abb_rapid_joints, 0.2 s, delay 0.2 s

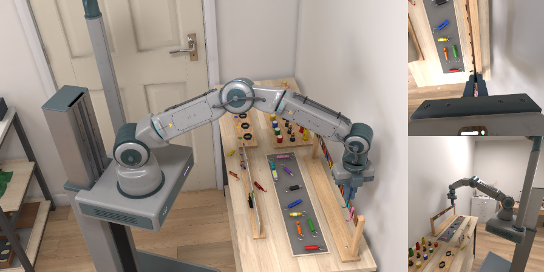R joints -21 59 -30 56 28 70 62, 731 91 203, 1 1 -100, 93 38 2, 6. Torso joints 591. Base. Camera 685 -926 1218, -30 73 -62, 94 32 -7
MoveAbsJ [-21.0,59.0,-30.4,56.3,27.8,70.1,62.2], vmax, fine, tool0;
g_MoveTo 6.3;
Set_torso [591.1];
Set_base [0.0,0.0,0.0];

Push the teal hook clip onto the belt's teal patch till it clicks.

MoveAbsJ [-21.0,59.0,-30.4,56.1,27.8,70.2,62.3], vmax, fine, tool0;
g_MoveTo 14.2;
Set_base [-0.1,0.0,0.0];
